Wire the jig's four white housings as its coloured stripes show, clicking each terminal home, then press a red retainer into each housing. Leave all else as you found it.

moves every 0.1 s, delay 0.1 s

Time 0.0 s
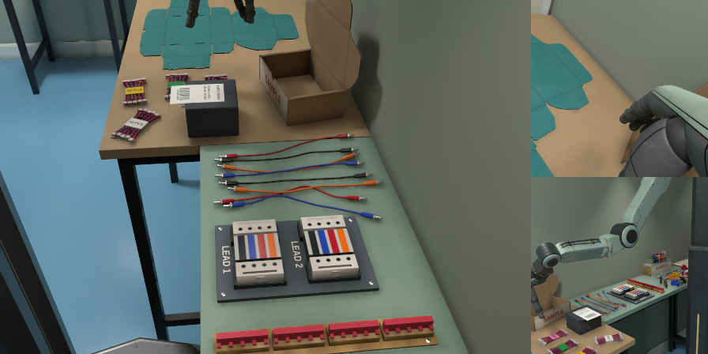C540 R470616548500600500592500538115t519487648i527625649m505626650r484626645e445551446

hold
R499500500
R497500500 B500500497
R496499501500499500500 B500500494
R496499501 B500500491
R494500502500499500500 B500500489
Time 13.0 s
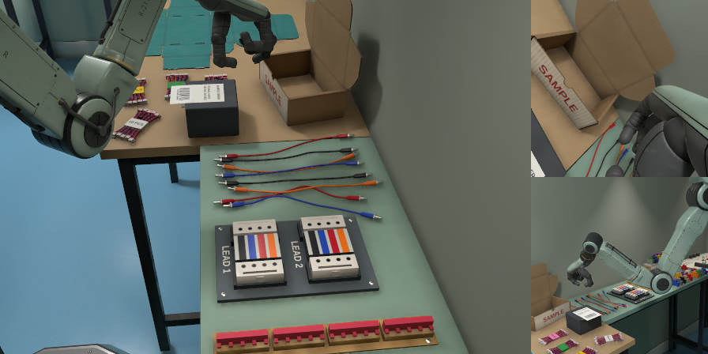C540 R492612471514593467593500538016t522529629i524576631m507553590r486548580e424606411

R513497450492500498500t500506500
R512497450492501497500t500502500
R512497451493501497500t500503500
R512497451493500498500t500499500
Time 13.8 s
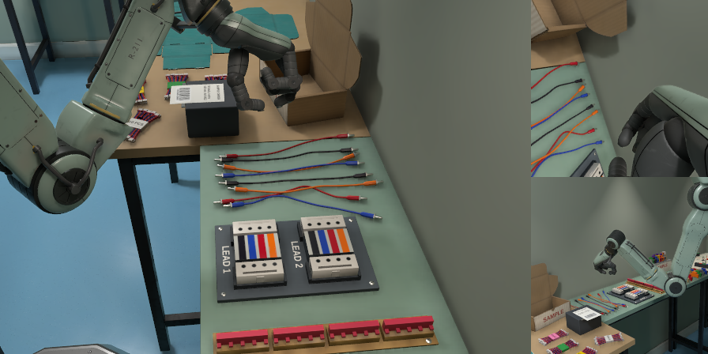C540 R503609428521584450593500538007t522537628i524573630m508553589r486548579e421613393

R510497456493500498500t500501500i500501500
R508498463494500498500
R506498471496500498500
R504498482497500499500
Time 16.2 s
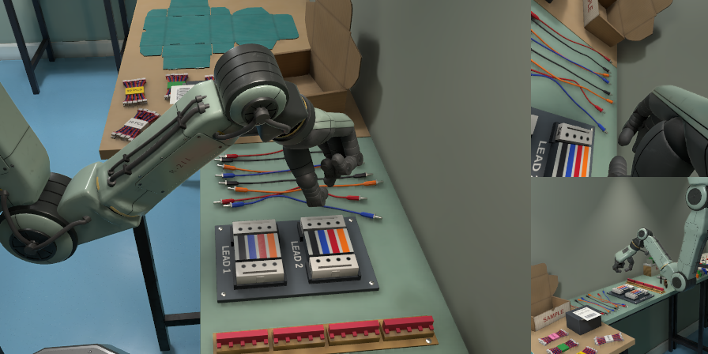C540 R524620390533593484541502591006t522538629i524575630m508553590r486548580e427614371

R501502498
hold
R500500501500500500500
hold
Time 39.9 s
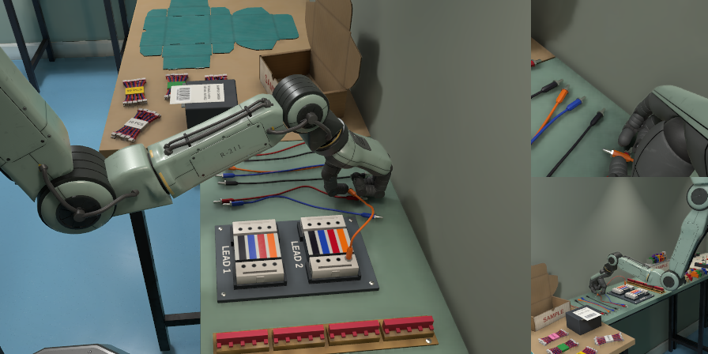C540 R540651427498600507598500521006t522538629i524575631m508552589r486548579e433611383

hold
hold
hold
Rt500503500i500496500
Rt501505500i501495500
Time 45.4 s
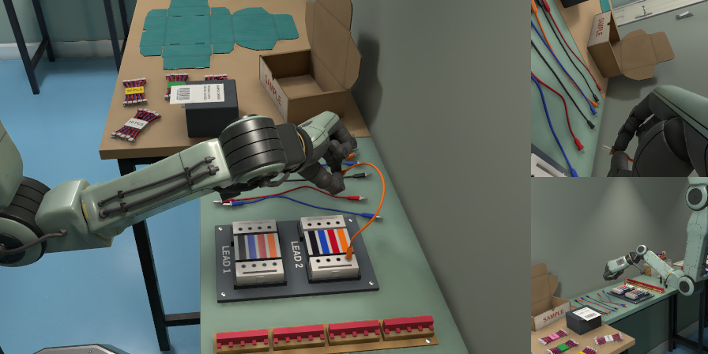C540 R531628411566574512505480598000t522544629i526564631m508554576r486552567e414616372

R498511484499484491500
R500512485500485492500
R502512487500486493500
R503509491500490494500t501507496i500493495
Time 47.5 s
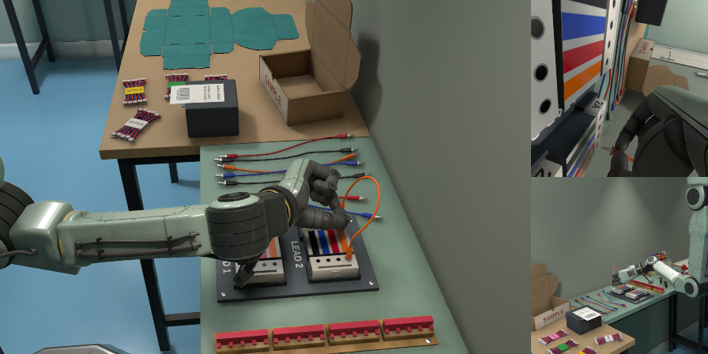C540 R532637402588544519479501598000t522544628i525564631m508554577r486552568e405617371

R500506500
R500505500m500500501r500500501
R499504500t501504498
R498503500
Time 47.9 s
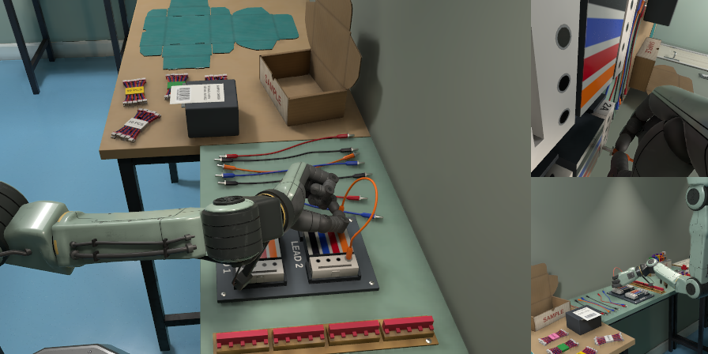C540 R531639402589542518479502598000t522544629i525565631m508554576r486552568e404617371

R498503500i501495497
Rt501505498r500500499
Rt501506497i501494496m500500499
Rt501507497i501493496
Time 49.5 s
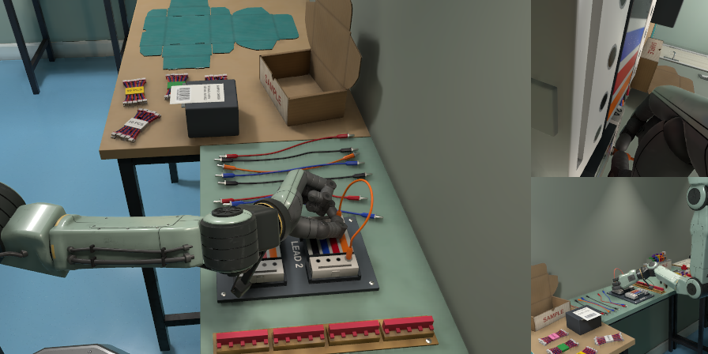C540 R531642402590540518480501598000t522545629i525565631m508554576r486552567e403617371

R499510500
R499507500
R499505500
hold
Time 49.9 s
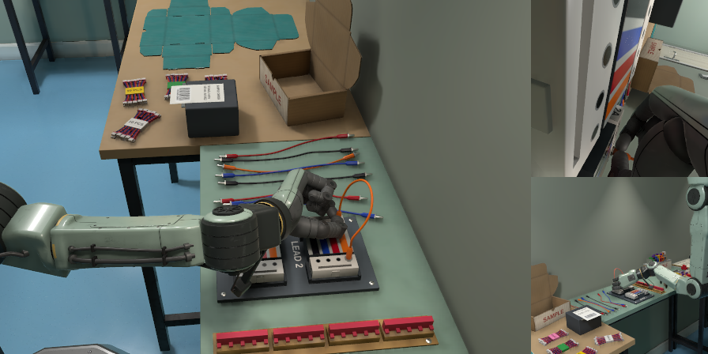C540 R531642402589542518480501598000t522545629i525565631m508554576r486552567e403617371

hold
R499503500t501511495i502489494
R499502500t499500500i500499500
R500501500t500499500i500501500
R499500500
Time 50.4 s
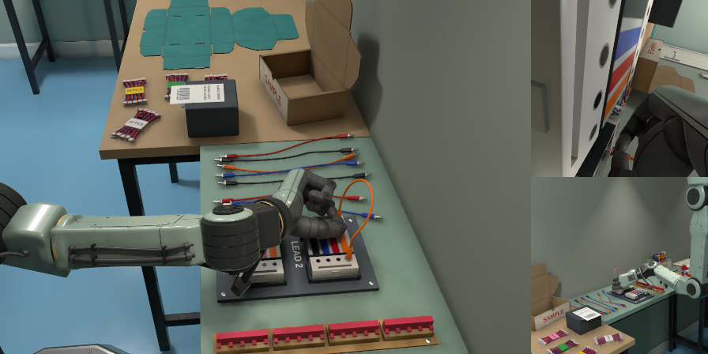C540 R531642402589542518480501598000t522545629i525565632m508554576r486552567e403617371

R494496499500502502500t500498500i500502500
R489490499502505503500
R485484500504509505500t500495500i499505500m500500501r500500501
R485482501506513508500t501492500i499509499m500499506r500498506
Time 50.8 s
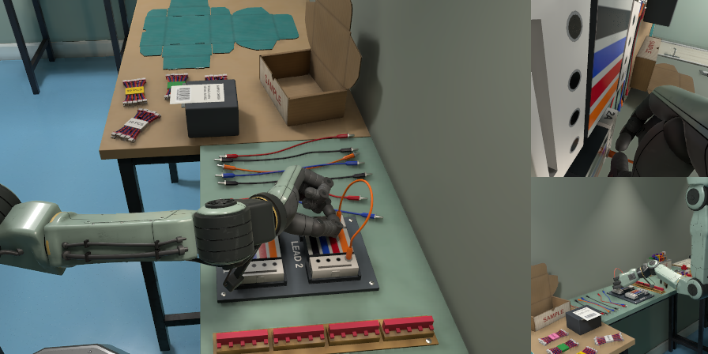C540 R528640401588544515483500599000t522543629i525567632m508554576r486552567e400617372

R490485506507514509500t501491501i499510499m500498509r500497508
R498491510507514509500t500495500m500498509r500497508
R503495514508514509500t500499500m500500507r500499506
R504497516509514509500m500501505r500500504
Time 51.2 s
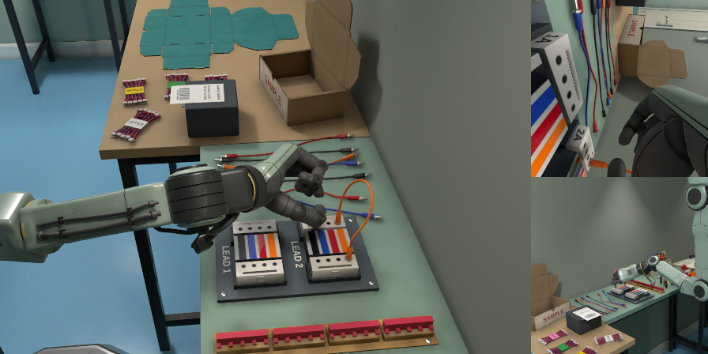C540 R524634403584555502505490599011t522534629i524577631m508552584r486549575e393616372

R505497517510513509500r500500503
R506498518511513508500m500500502
R508499518511513508500
R508500519511513508500
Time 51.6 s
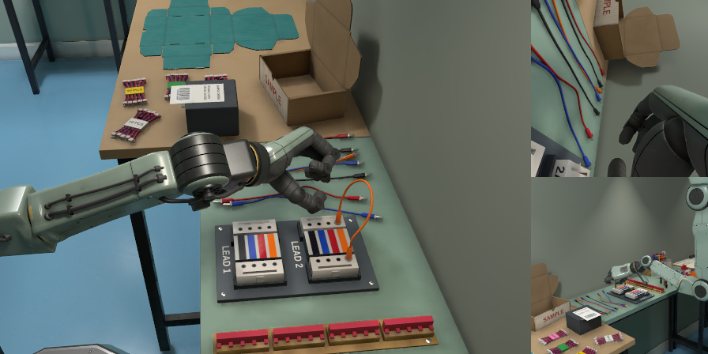C540 R526633411573568493530476592011t522535629i523578631m508553589r486548579e396617370

R508501519512513507500
R507500519512513506500
R507500519512513506500
R507502519512513506500
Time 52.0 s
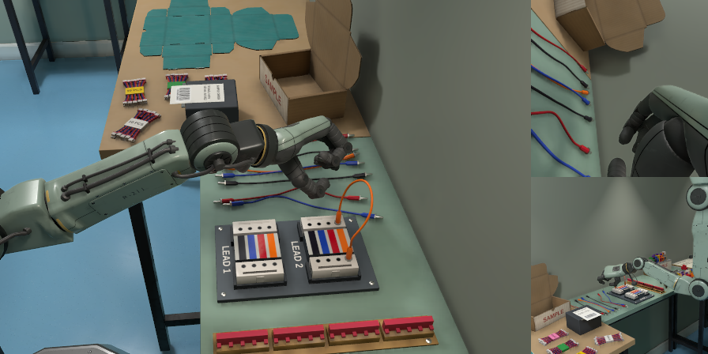C540 R529634418565576492549467581011t522535629i523578631m508552589r486548579e400617371

R507502518511514506500
R505502517511514506500
R505501517512514506500
R505503517512514506500
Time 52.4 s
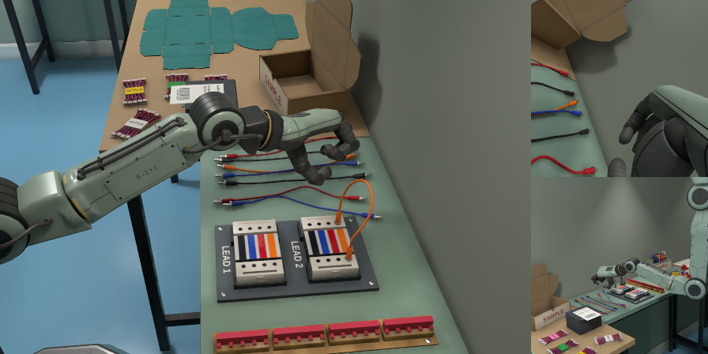C540 R532635427556583493568460562011t522535629i523578631m508552589r486548579e405617373

R505503517511514505500
R504504516511514506500
R503502516511514506500
R502503517511515505500
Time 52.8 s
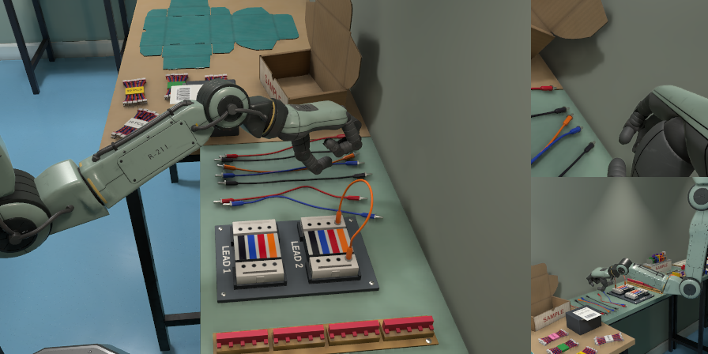C540 R533637434547588497582458538011t522535629i523578631m508552589r486548579e411616377

R503503518511515505500
R503503518510515505500
R503503518510515505500
R502503519510515505500
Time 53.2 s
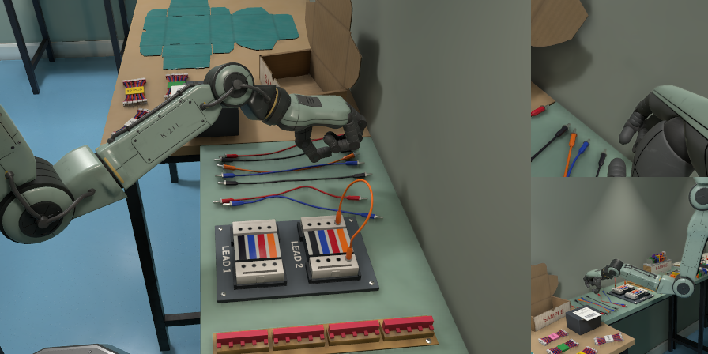C540 R534638442539592502591461511011t522535629i523578631m508552589r486548579e417615383

R501502520510515505500
R501502520510515505500
R502502520510515505500
R502502520509515504500
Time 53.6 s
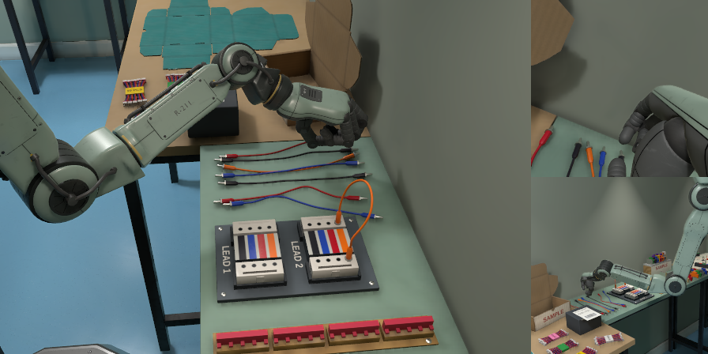C540 R535639451533594508593469483011t522535629i523578631m508552589r486548579e424613391

R501502520509515504500
R501503519510515504500
R501504519510515503500
R501505518510516503500
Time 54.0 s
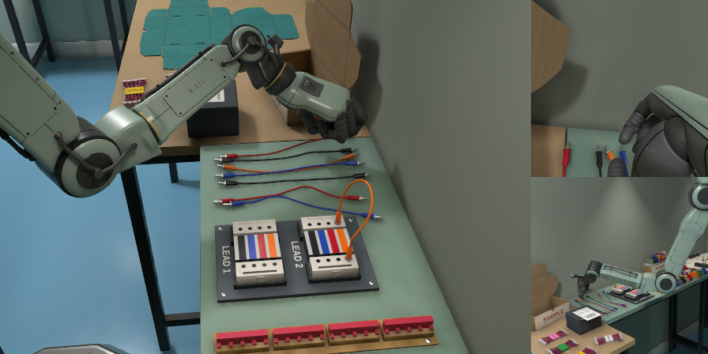C540 R535641461530594516587480454011t522535629i523578631m508552589r486548579e432608402

R501506516510516503500
R501508514510516502500
R501510512509515502500
R501510510508514502500
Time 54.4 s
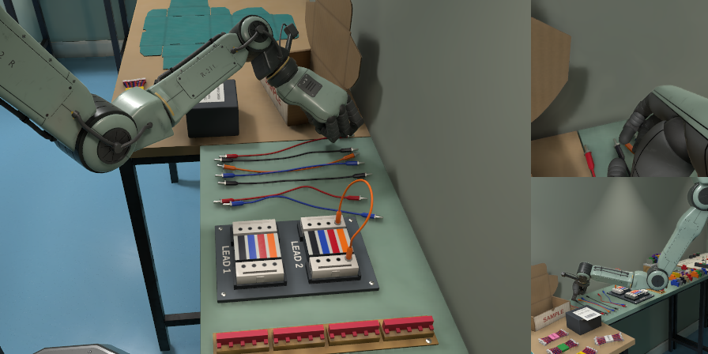C540 R536644468531592522575490434011t522535629i523578631m508552589r486548579e435604409

R501509506506511502500
R501508503504507502500
R501504500502503501500
hold
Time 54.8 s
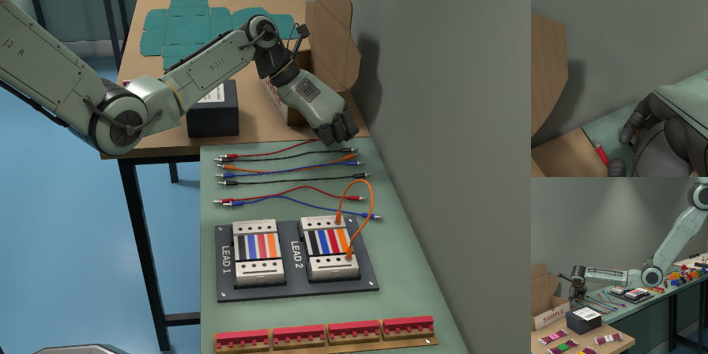C540 R536648471533591525562499422011t522535629i523578631m508552589r486548579e439600413

hold
hold
R500500501
R502501502
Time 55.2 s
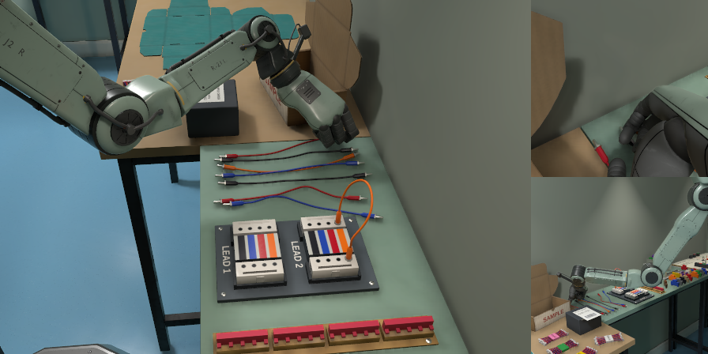C540 R536648471533591525562500422011t522535629i523578631m508552589r486548579e439600413

R504502502
R504502502
R504502503
R504502503
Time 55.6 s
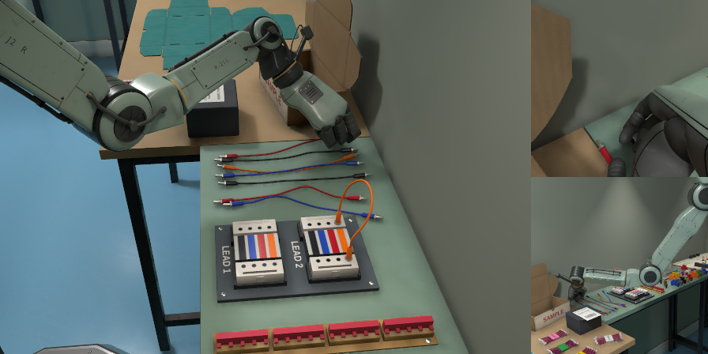C540 R538649472533591526562500422011t522535629i523578631m508552589r486548579e440599415

R504502503
R504502503
R504502503
R504502503
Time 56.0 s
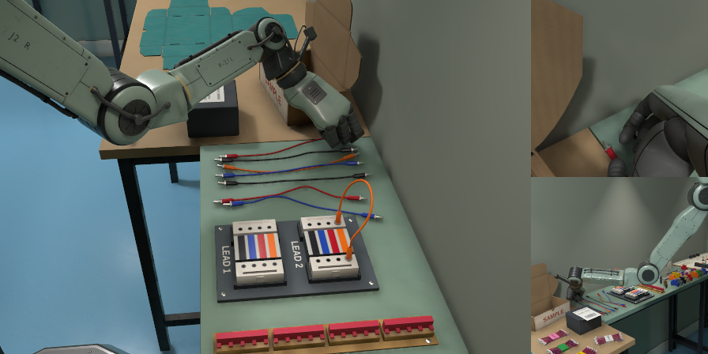C540 R540650474533591525562500422011t522535629i523578631m508552589r486548579e442597416

R503503502
R501504500
R501505500
R500506500
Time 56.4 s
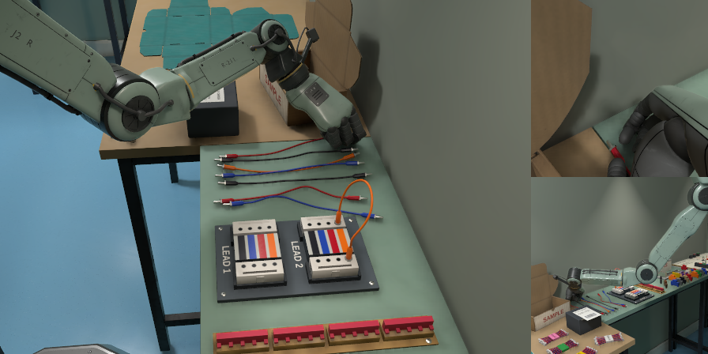C540 R541652474533591525562500422011t522535629i523578631m508552589r486548579e443597417

R500505501
R500503501
R500502500
R500503499
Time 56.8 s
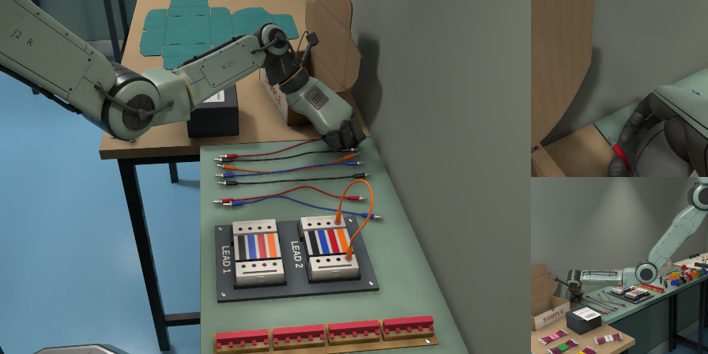C540 R541653475533591526562500422010t522535629i523578631m508552589r486548579e443596417

R500504499
R500505499
R500500500
hold
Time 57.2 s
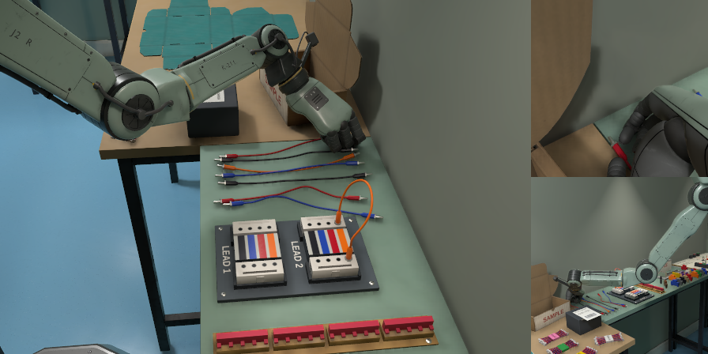C540 R541654474533591526562500422010t523535628i524578631m508552589r486548579e443596417

hold
hold
hold
Rt499499500
Rt499502500i500497500
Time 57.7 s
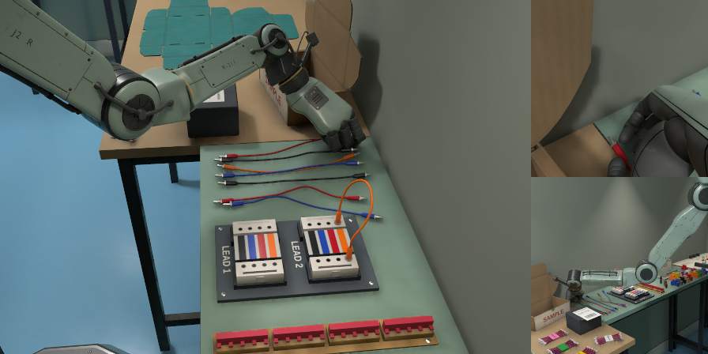C540 R541653475533591526562500422010t523535629i524578631m508552589r486548579e443596417

Rt500504500i501495500
hold
Rt500503500i501495500
Ri500495500
Rt500501500i500495500
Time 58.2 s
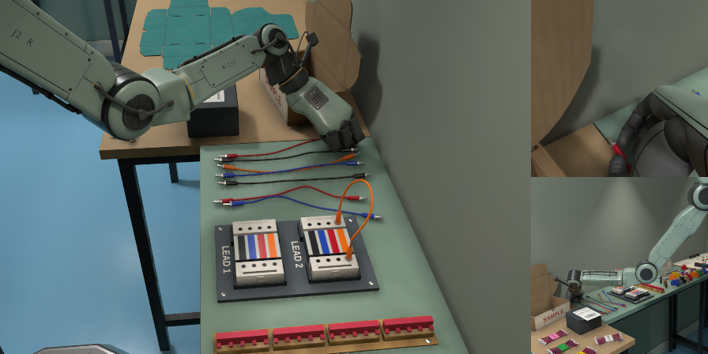C540 R541653475533591526562500422004t523539629i525572631m508552589r486548579e443596417

Rt499502500i500495500
Rt500503500i501495500
Rt500504500i501495500
R500501499t500504500i500499500
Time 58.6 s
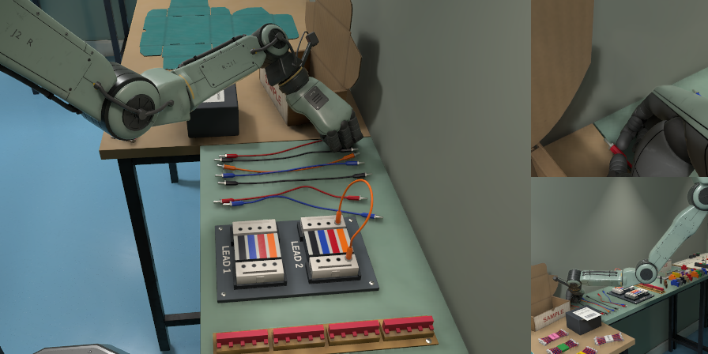C540 R541653475533591526562500422000t522541629i525567631m508552589r486548579e443596417

Rt500501499i500498498
Rt500503498i500497497m500500497r500501497
Rt500502498m500500496r500500496
Rt500503499i501496499
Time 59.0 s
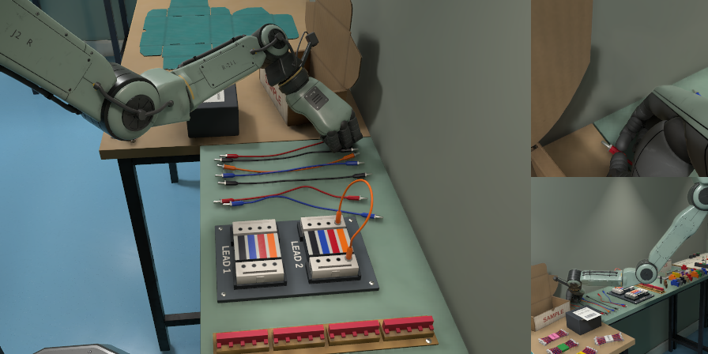C540 R541654474533591526562500422000t523542628i525565630m508552589r486548579e443596417

Rm500500496r500500497
Rm500500496r500500497
Rt500501500i500499499m500500496r500501497
hold
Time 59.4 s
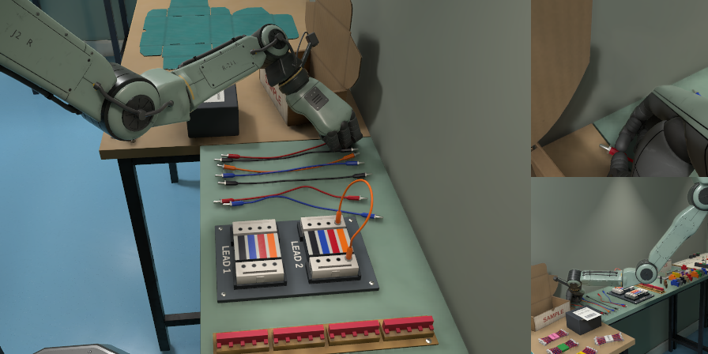C540 R541654474533591525562500422000t522543628i525564631m508553583r486549574e443596417

Rr500501499
hold
hold
R500498500
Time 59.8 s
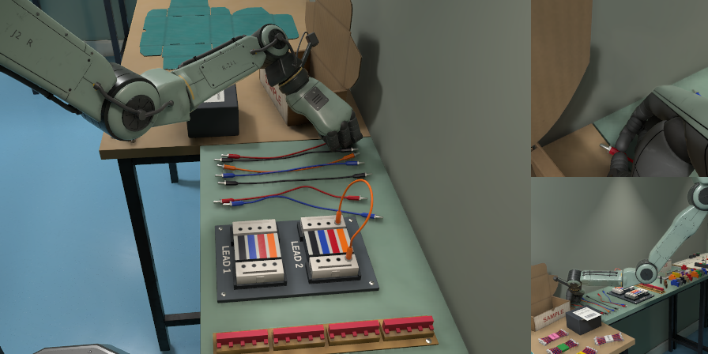C540 R541654474533591526562500422000t522543628i525564630m508552581r486550572e443597417

R500495500
R500490500
R500487500
R500486500
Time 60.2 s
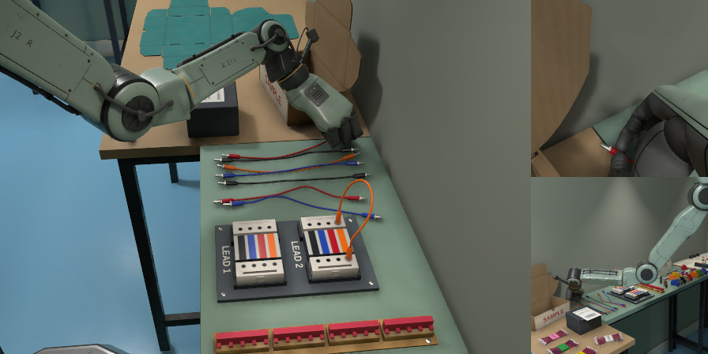C540 R541650474533591526562500422000t522543628i525564630m508552581r486550572e443597417

R501486500
R501489500
R500493500
hold
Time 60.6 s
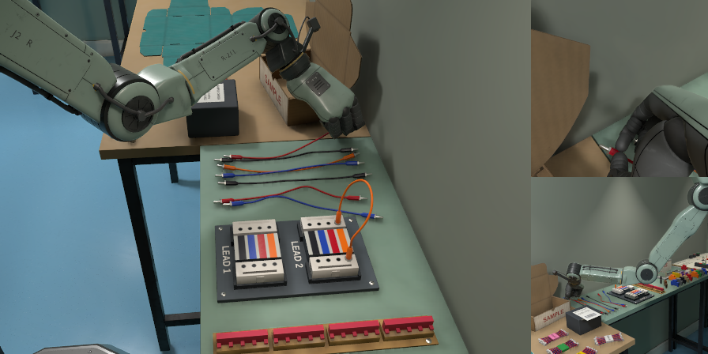C540 R541645474533591526562500422000t522543628i525564630m508552581r486550572e443597417

hold
Rt501502499i500498500m500500501
hold
R499498500500499500500t501503499i500497499
